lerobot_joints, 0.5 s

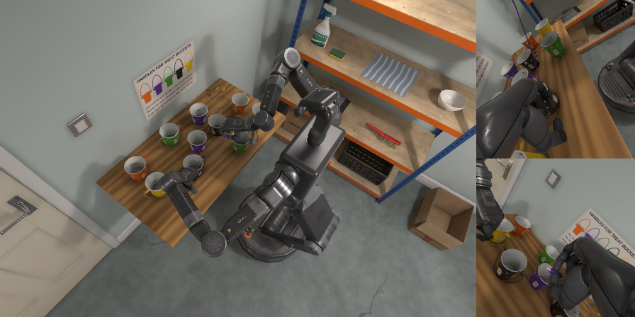R joints 124 5 -97 121 60 -76 104, 358 127 1113, 28 12 -95, 87 38 31, 0, tips 18 36 106, 19 54 108, 6 45 62, -10 43 56, -22 42 51. L joints 33 74 -24 101 112 -84 -60, 369 360 963, -5 -1 -100, -17 99 0, 12, tips 17 -28 106, 17 -66 108, 7 -43 74, -10 -40 66, -21 -39 60. Torso joints 305. Base. Camera -79 730 2143, 26 -45 -85, -80 -60 7
{"right_j1.pos": 124.5, "right_j2.pos": 4.5, "right_j3.pos": -97.4, "right_j4.pos": 121.0, "right_j5.pos": 59.6, "right_j6.pos": -76.1, "right_j7.pos": 103.9, "right_grip.pos": 0, "right_thumb_x.pos": 18.3, "right_thumb_y.pos": 35.8, "right_thumb_z.pos": 106.4, "right_index_x.pos": 19.2, "right_index_y.pos": 53.8, "right_index_z.pos": 107.9, "right_middle_x.pos": 6.5, "right_middle_y.pos": 45.1, "right_middle_z.pos": 62.4, "right_ring_x.pos": -9.9, "right_ring_y.pos": 43.1, "right_ring_z.pos": 56.0, "right_little_x.pos": -22.1, "right_little_y.pos": 41.7, "right_little_z.pos": 51.0, "left_j1.pos": 33.0, "left_j2.pos": 74.0, "left_j3.pos": -24.4, "left_j4.pos": 101.1, "left_j5.pos": 111.7, "left_j6.pos": -84.5, "left_j7.pos": -60.2, "left_grip.pos": 12, "left_thumb_x.pos": 17.2, "left_thumb_y.pos": -28.2, "left_thumb_z.pos": 106.2, "left_index_x.pos": 17.3, "left_index_y.pos": -66.0, "left_index_z.pos": 108.1, "left_middle_x.pos": 6.5, "left_middle_y.pos": -43.4, "left_middle_z.pos": 74.1, "left_ring_x.pos": -9.7, "left_ring_y.pos": -39.7, "left_ring_z.pos": 65.9, "left_little_x.pos": -21.5, "left_little_y.pos": -38.6, "left_little_z.pos": 59.8, "t1.pos": 304.6, "forward.pos": 0.0, "left.pos": 0.0, "turn_left.pos": 0.0}

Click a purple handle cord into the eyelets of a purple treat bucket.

{"right_j1.pos": 124.1, "right_j2.pos": 5.7, "right_j3.pos": -95.9, "right_j4.pos": 113.9, "right_j5.pos": 61.0, "right_j6.pos": -67.1, "right_j7.pos": 91.7, "right_grip.pos": 0, "right_thumb_x.pos": 19.9, "right_thumb_y.pos": 47.9, "right_thumb_z.pos": 101.4, "right_index_x.pos": 22.2, "right_index_y.pos": 39.0, "right_index_z.pos": 96.0, "right_middle_x.pos": 6.5, "right_middle_y.pos": 45.1, "right_middle_z.pos": 62.3, "right_ring_x.pos": -10.0, "right_ring_y.pos": 43.3, "right_ring_z.pos": 55.8, "right_little_x.pos": -21.7, "right_little_y.pos": 41.8, "right_little_z.pos": 51.0, "left_j1.pos": 33.1, "left_j2.pos": 74.1, "left_j3.pos": -24.4, "left_j4.pos": 101.1, "left_j5.pos": 111.8, "left_j6.pos": -84.5, "left_j7.pos": -60.2, "left_grip.pos": 12, "left_thumb_x.pos": 17.2, "left_thumb_y.pos": -28.1, "left_thumb_z.pos": 106.3, "left_index_x.pos": 17.4, "left_index_y.pos": -66.5, "left_index_z.pos": 108.0, "left_middle_x.pos": 6.5, "left_middle_y.pos": -43.8, "left_middle_z.pos": 73.9, "left_ring_x.pos": -9.7, "left_ring_y.pos": -39.9, "left_ring_z.pos": 65.8, "left_little_x.pos": -21.3, "left_little_y.pos": -38.6, "left_little_z.pos": 59.8, "t1.pos": 304.0, "forward.pos": 0.1, "left.pos": -0.1, "turn_left.pos": 0.0}
